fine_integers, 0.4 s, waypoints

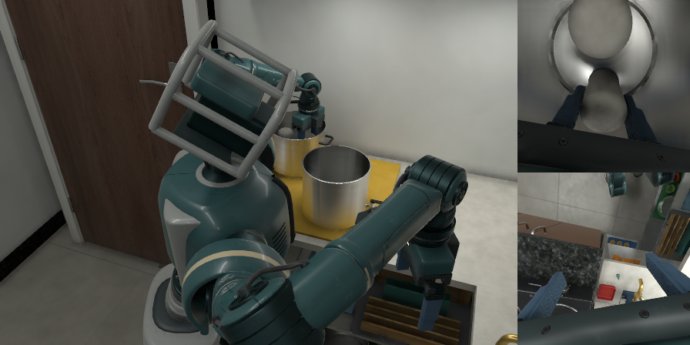R 327 -257 353, 0 0 -100, 0 100 0, 110. L 269 604 98, 0 0 -100, 73 69 0, 51. Base. Camera 91 -769 951, 1 82 -57, 100 -4 -4
32714,-25714,35276,-4,31413,19,11000,26914,60375,9793,-12435,-28810,-15,5105,0,0,0

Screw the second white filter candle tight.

32717,-25709,35269,-4,31414,18,11000,26914,60375,9193,-14605,-27773,-17,3867,-15,1,1
